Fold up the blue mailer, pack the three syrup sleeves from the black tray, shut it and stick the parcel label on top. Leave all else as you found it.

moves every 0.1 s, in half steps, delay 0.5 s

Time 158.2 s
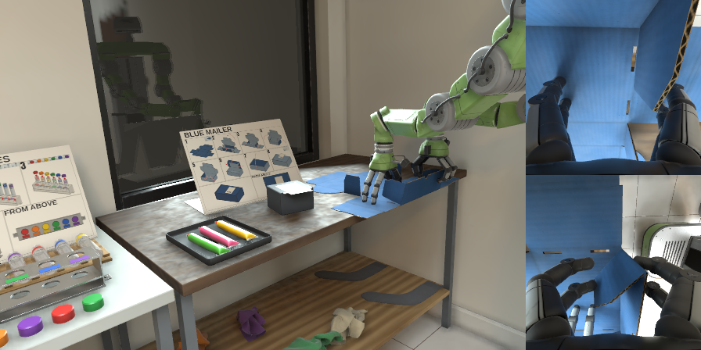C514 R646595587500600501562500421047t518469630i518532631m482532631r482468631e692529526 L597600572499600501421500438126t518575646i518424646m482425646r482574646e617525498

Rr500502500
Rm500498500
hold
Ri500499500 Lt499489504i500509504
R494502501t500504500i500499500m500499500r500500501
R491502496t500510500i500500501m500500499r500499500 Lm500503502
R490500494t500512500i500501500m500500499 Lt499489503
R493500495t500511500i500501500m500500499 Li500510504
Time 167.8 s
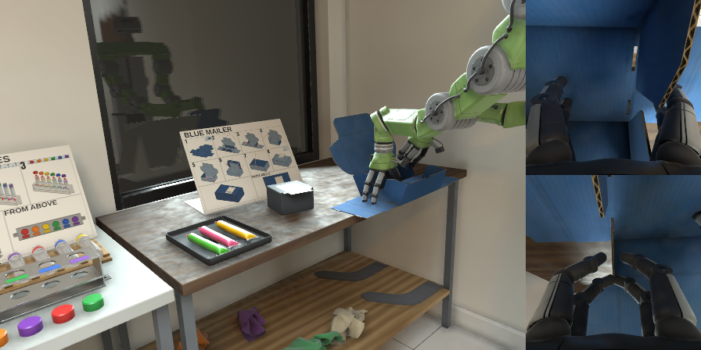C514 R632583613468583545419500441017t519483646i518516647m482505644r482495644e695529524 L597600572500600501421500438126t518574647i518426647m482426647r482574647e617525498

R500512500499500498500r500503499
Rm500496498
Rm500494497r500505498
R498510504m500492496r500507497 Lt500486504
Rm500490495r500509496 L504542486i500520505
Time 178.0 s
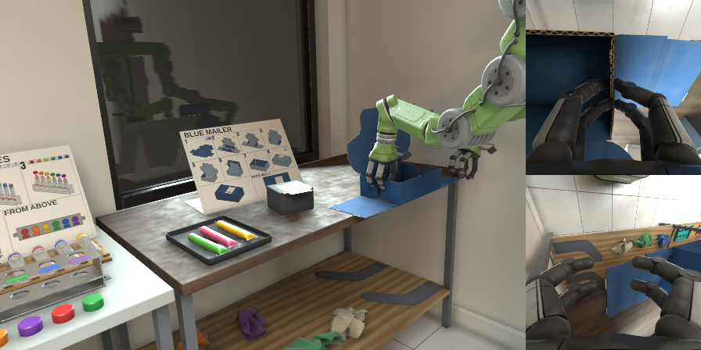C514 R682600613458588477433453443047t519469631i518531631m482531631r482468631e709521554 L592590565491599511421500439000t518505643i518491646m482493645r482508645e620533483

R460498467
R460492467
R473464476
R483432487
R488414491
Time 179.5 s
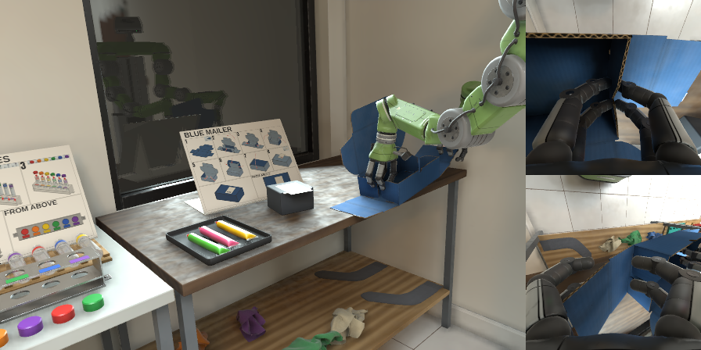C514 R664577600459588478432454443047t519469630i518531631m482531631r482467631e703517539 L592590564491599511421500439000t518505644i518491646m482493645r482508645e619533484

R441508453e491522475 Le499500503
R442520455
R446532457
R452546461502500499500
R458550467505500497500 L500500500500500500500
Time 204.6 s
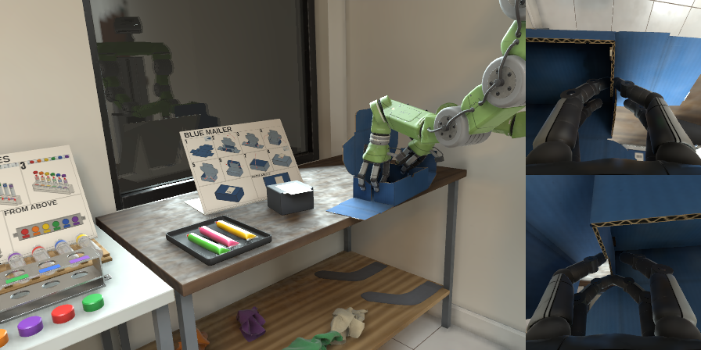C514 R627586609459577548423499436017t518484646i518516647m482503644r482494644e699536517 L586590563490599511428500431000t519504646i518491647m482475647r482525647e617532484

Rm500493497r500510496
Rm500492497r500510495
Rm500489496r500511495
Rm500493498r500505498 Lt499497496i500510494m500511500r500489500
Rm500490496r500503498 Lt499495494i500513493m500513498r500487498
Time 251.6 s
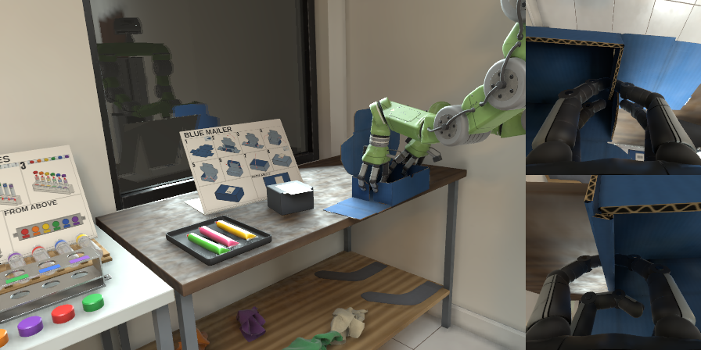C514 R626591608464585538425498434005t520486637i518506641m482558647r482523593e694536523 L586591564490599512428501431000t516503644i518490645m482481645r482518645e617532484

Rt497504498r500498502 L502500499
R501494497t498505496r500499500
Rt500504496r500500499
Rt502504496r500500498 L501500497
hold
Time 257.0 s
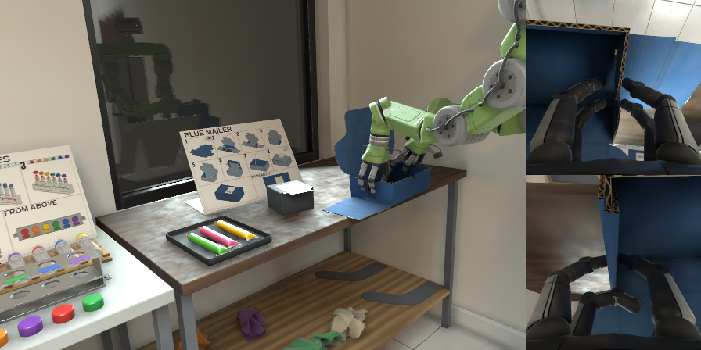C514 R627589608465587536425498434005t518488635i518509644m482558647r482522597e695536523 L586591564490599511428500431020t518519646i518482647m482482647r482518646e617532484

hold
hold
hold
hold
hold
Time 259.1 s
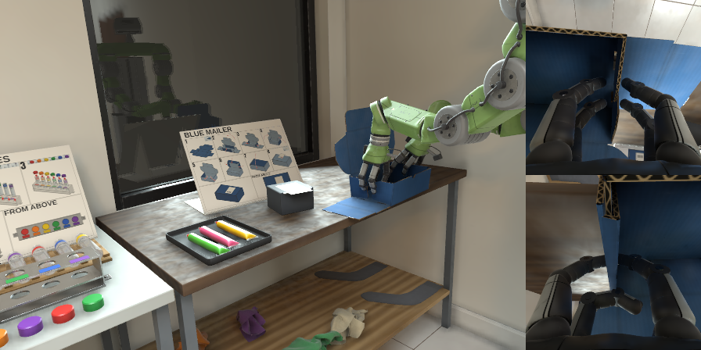C514 R627590609465586537425498434003t519489636i518508642m482558647r482522595e694536524 L586591564490599511428500431020t518519646i518482647m482482647r482518646e617532484

R508524491
R508522493
hold
Rt501503502r500500507
Rt502506500
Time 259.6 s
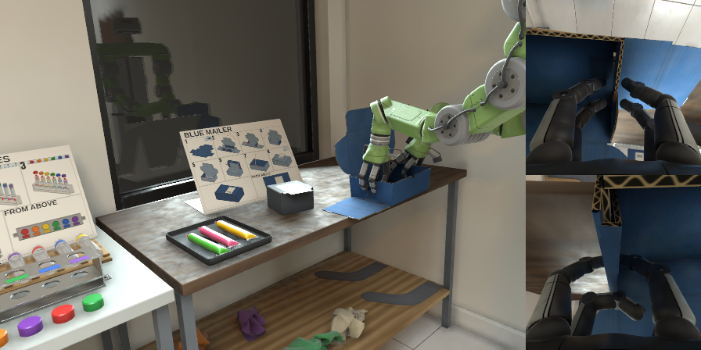C514 R626591609463585538425497434005t518487637i518508642m482558647r482522590e694537524 L586590564490599512428501431020t518519646i518482647m482482647r482518646e617532484

R507522496t502510498r500500507
R507512496t501511494r500499508
R505498497r500498509
R503488498t499508495r500496511
R502480499e498502504 Le500498500
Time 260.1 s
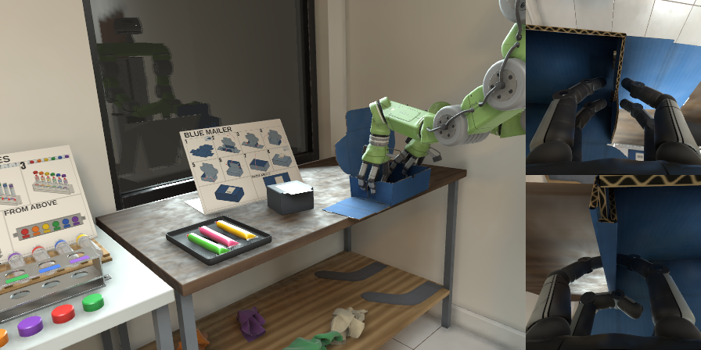C514 R626591609464586537425497434005t518486637i518507642m482558647r482521592e695536523 L586591564490599511428500431020t518519646i518482647m482482647r482518646e617532484

R501484497
R501490497
hold
hold
Rt499501500i500507501r500501497
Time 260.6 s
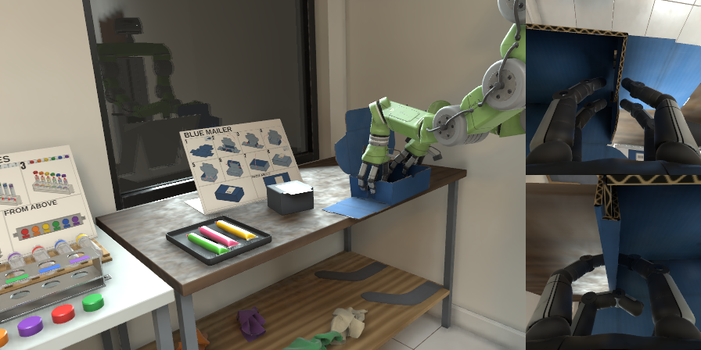C514 R627590609465586536425498434004t520488639i518508643m482558647r482523595e695536523 L586591565490599511428500431020t518519646i518482647m482482647r482518646e617532484

Rt499504497i500508499r500501495
Rt499505495i500508498r500502493
Rt499503496i500508498r500501496
Rt500502496i500509499r500500501
Rt500501496i500511501r500499503
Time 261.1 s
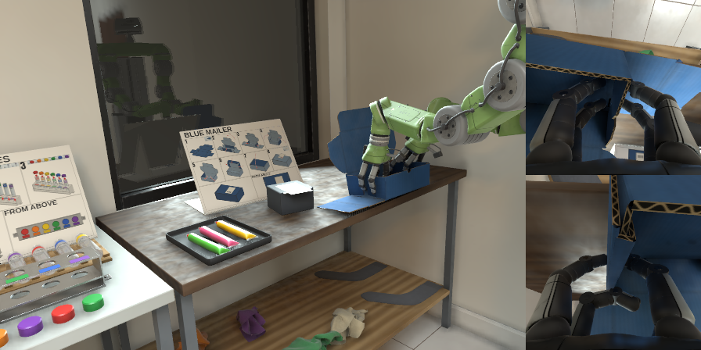C514 R627588609466587536425498434004t519487639i518507643m482558647r482521600e694536524 L586591564490599511428500431020t518519646i518482647m482482647r482518646e617532484

Rt501500496i500507502r500499503
Rt501499498r500499502
Rt501499500
Rt500498505i500500501r500500501
Rt500498506i500499502
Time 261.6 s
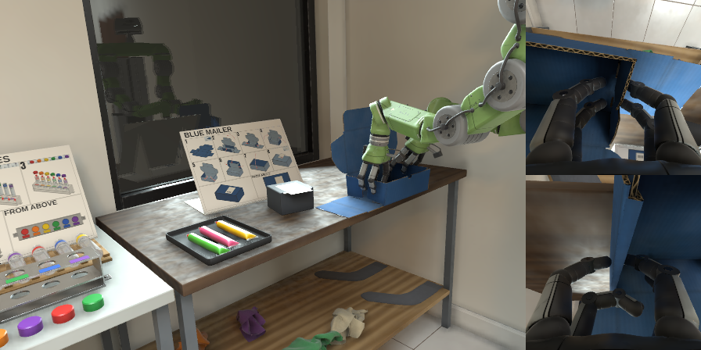C514 R627588609465587536425498434012t518491634i518518641m482558647r482523594e694536524 L586591564490599511428500431020t518519646i518482647m482482647r482518646e617532484

Ri500499502
Rt500499503i500499502 Lt500498501i500509500
Lt500498500i500517493
Ri500500501 Li500517493
Rt500500501i500500501 Li500517492
Li500513492
Lt500499500i500512491
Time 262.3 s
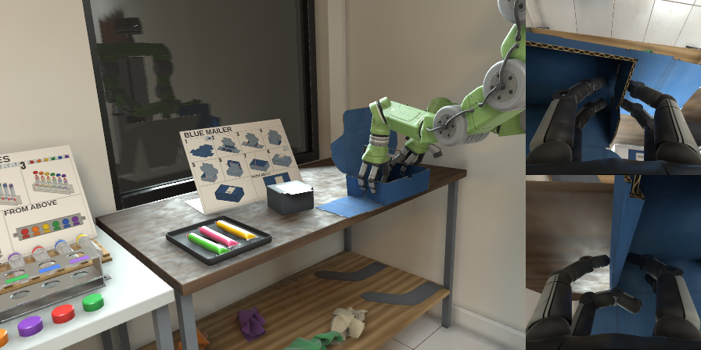C514 R627588609466587536425498434021t519488637i518525645m482558647r482522597e694536524 L586591564490599511428500431020t518519646i518482647m482482647r482518646e617532484

Lt501497500i500513490
Lt501494499i500514489
Lt501491499i500514489
Lt501488497i500514489
Lt500485496
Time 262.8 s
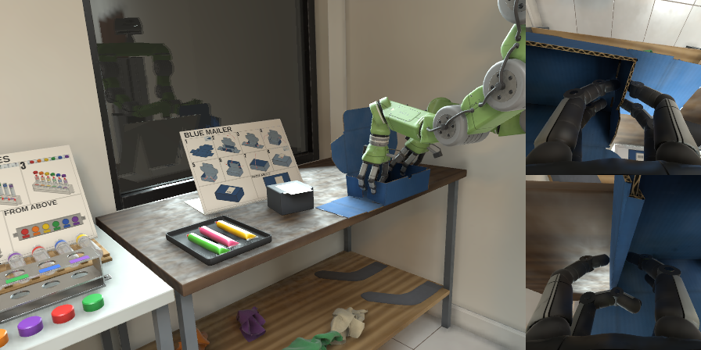C514 R627588609466587536425498434021t519488639i518525647m482558647r482522597e694536524 L586591564490599511428500431000t518518647i518503639m482482647r482518646e617532484

Lt500483493
hold
R501496497
R502482499
R504466500498500497500
R505448501493500492500 L506498494502498499500
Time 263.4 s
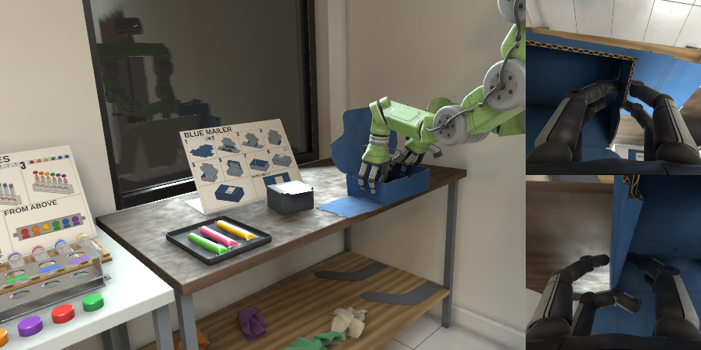C514 R627588609466587536425498434021t519488639i518525647m482558647r482522597e694536524 L586591564490599511428500431000t519519648i518505636m482482647r482518646e617532484

R502438499486500487500 L509498488502494499500
R494440485477500481500 L513498486500494500500
R488452470473502474500 L513498486500494500500
R486468460472502472500 L511500487502494499500
R487480457474500475500 L511500487502494499500
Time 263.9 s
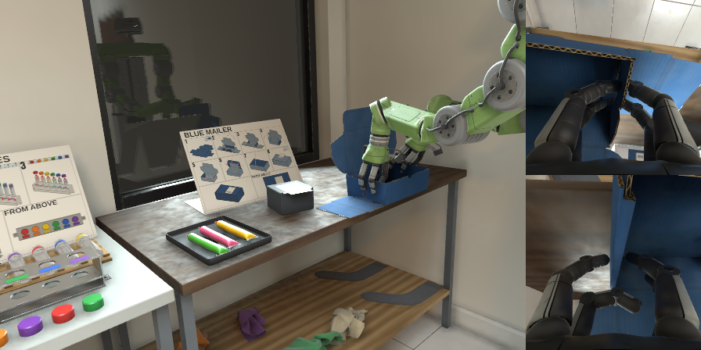C514 R628585609466587536425498434021t519488639i518525647m482558647r482522597e694536524 L586591564489599511428500431000t519518648i518505637m482482647r482518646e617532484

R490488467481500483500 L511498487
R494492481491500492500 L511498487500496500500t499498499
L508498491t499497498
L506498494t499495496
Lt499489495
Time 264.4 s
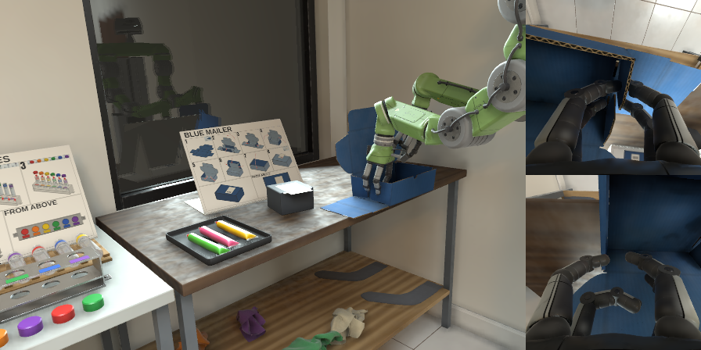C514 R626573604483597519424499434021t519488639i518525647m482558647r482522597e685525533 L589591562489599511431500427000t519518647i518505637m482482647r482518646e619533481

R501500497 Lt500484494
Lt500480493
hold
hold
Rt500495496i500497491m500481496r500489514 Lt501496500
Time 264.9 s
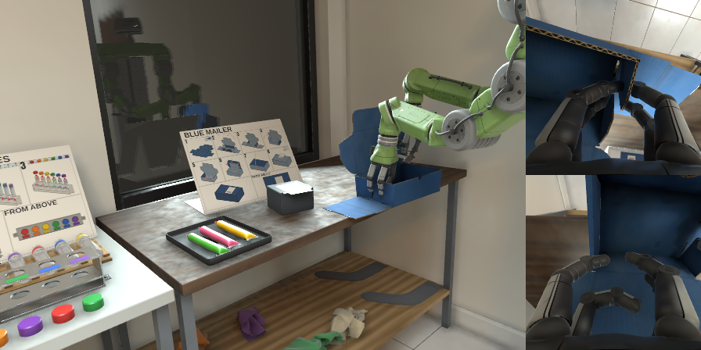C514 R625571599490599511424500434021t519488639i518525647m482558647r482522597e682521535 L591591559488599510433500425000t518521647i518508635m482482647r482518646e621534479

Rt500486493i500505487m500470484r500457532 Lt501494500
Rt500481494i500508489m500483488r500452531 Lt502491499
Rt500484502i500517500m500498497r500451528 Lt502486497
Rt500483512i500515510m500509510r500466521 Lt501482494
Rt500483513i500519511m500515511r500472515 Lt500479491
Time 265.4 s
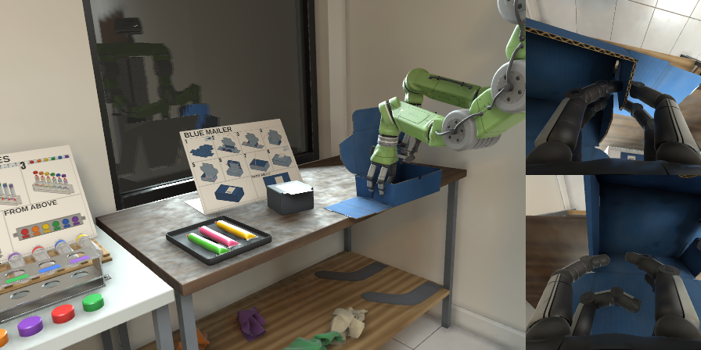C514 R625571599490599511425500434021t519488639i518525647m482558647r482522597e682521535 L591591559488599510433500425000t518519647i518506636m482482647r482518646e621534479

Rt500481508i500519507m500517507r500477508
Rt500482503i500519503m500518503r500480503
Rt500481501i500518501m500518501r500481501
Rt500479500i500514500m500514500r500486500 L502498499501498497500
Rt500487501i500513500m500514500r500486500
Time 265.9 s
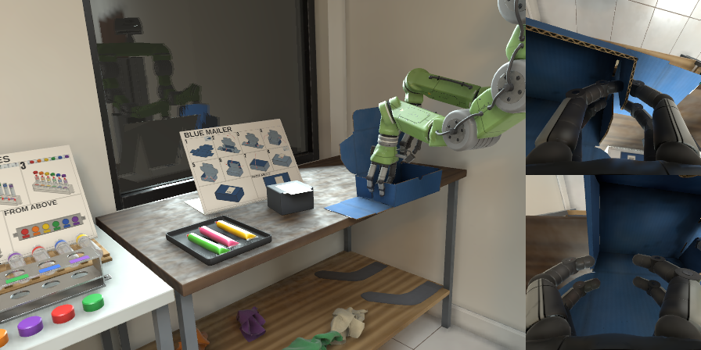C514 R625571599490599511425500434055t519466638i518537639m482539639r482467639e682521535 L591591559488599510433500425000t520520649i518506636m482482647r482518646e621534479

R508506493498506497500t500504500i500493499m500493499r500507499 L499498498
R526522485492514491500t499520500
R535540480489520485500t499516499i500490499m500490499r500510499
R531552482492518486500t500509499i500492499m500493499r500507499
R518558487495512491500i500495500m500495500
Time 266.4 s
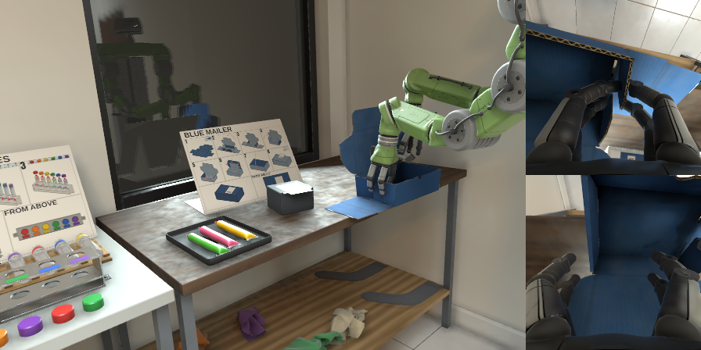C514 R625571599490599511425500434114t519435647i518565647m482565647r482435647e682521535 L591591559489599510434500425000t519518648i518505636m482482647r482518646e621534479

R509564492t500501500i500494500m500494500r500505500
R502564496t500502500i500495500m500494500r500505500
R501566497t500497500i500493500m500493500r500507500
R502558499t500510500i500476499m500477499r500524499
R502542499t500501499i500499500m500499500r500501500
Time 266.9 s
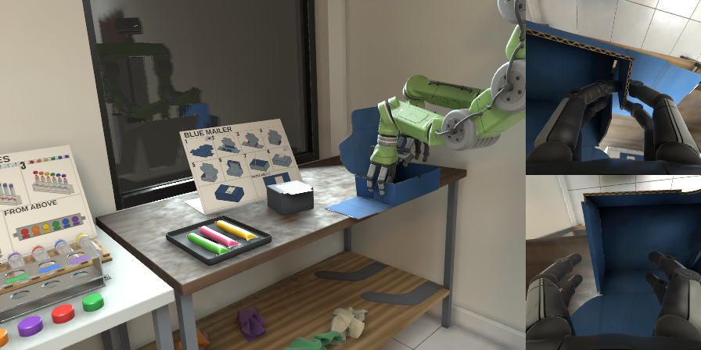C514 R631579596499600506418503443094t518447647i518557646m482558646r482442647e682522534 L591591559489599510434500425000t519518648i518505636m482482647r482518646e620534479

R502528496t500501499i500505500m500504500r500496500
R502520496t500497500r500489500
R502516496501498502500r500495500
R499516498500496500500i500509501 L504500500
R497514502501494497500i500510501
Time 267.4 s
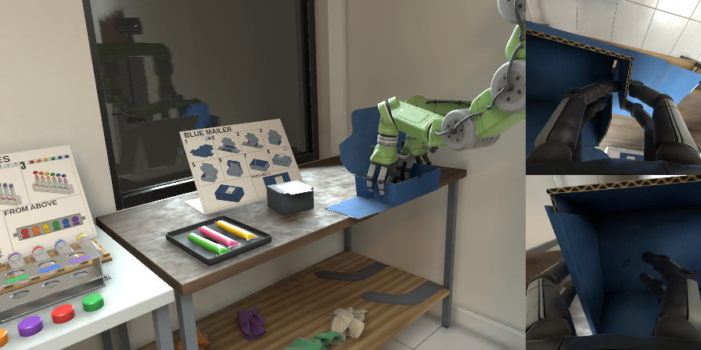C514 R632596595501600504416503445081t518449647i518545646m482546646r482454647e682527534 L591591559489599510434500425000t519518648i518505636m482482647r482518646e620534479

R493514504502494496500i500512502 L504500500
R491512505503494498500i500512502m500502501 L504500500
R492514507503494498500 L504500500
R494514506503496498500i500510501m500501500 L504500500500500500500
R494514506503496498500i500508501m500499500 L506500499
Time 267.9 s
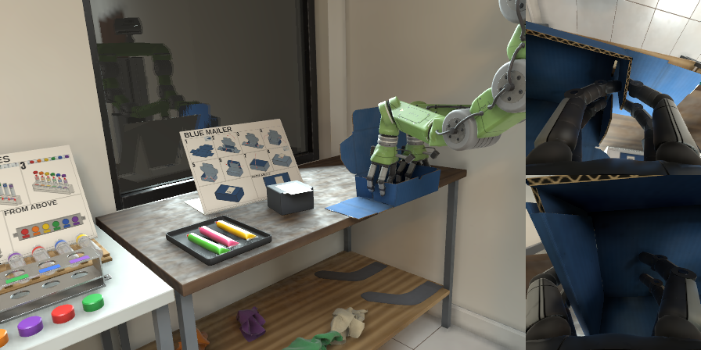C514 R632599595499600504417502444077t518450647i518543645m482549646r482450647e682528535 L591591559489599510434500425000t519518648i518505636m482482647r482518646e620534479

R497518502504496495500 L506500499
R502528496m500499500
R505536493i500502502
Ri500501502m500499500 L502500499
Ri500499503
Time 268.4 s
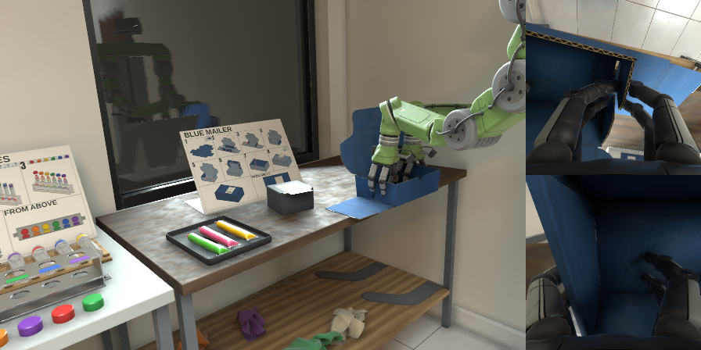C514 R630599597499600503421501438085t518450647i518552646m482551647r482450647e680527538 L592591559488599510434500425000t519518648i518505636m482482647r482518646e621534479

R505534493 Lt499497498
Ri500497503 Lt499496497
Rm500498500 Lt499493496
Ri500495504 Lt500488495
Ri500494504r500501500 Lt500502498i500493506m500489500r500510500
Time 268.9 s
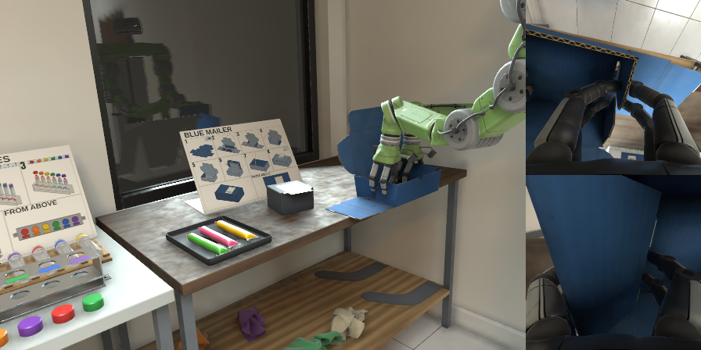C514 R629600598497600502423499436089t518450647i518555645m482551646r482450647e680527539 L593590559488599510434500425000t519518648i518505636m482482647r482518646e621534479

Lt500525501i500484509m500485502r500516502
Ri500493504 Lt500529501m500485501r500517502
Ri500492504m500500501 Lt500530500i500483508m500485501r500516501
Ri500491504 Lt501515498i500482506m500486499r500514499
Ri500490503m500501500 Lt501503499i500483505m500486499r500513499
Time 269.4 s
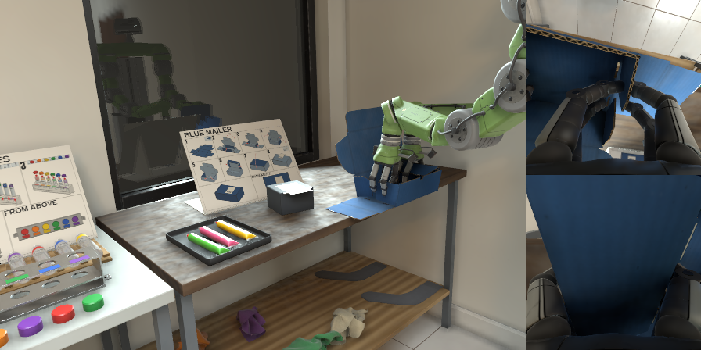C514 R629600598497600501423498436088t518450647i518555646m482550646r482450647e680527539 L593591559488599510434500425000t518521647i518508635m482482647r482519646e621534479

Ri500490503 Lt500496500i500485503m500489499r500510499
Ri500489503 Lt500495500i500486501m500493499
Ri500489503 Li500487500
Ri500488503 Li500487499
Ri500487503 Li500487499
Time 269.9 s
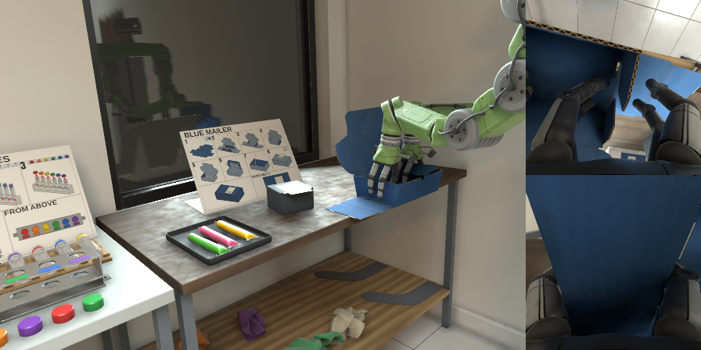C514 R629600598496600501423498436088t518450647i518554646m482549647r482450647e680527539 L593591559489599510434500425054t518555647i518484647m482460648r482542648e621534479

Li500487499
Ri500486503 Li500488499
Li500492499
Ri500485503
L498502504
